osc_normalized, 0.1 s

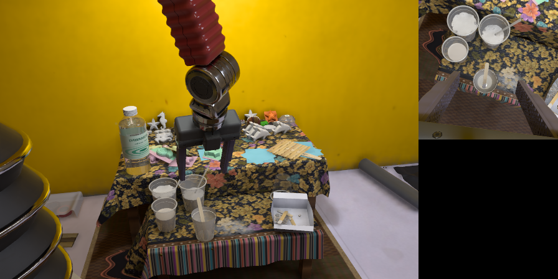R 586 -153 382, 23 33 -92, 81 -58 -1, 90. Camera 38 -631 803, 70 58 -43, 62 -78 -4

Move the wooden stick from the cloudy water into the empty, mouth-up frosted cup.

[0.000, 0.000, 0.000, 0.000, 0.000, 0.000, -0.40]
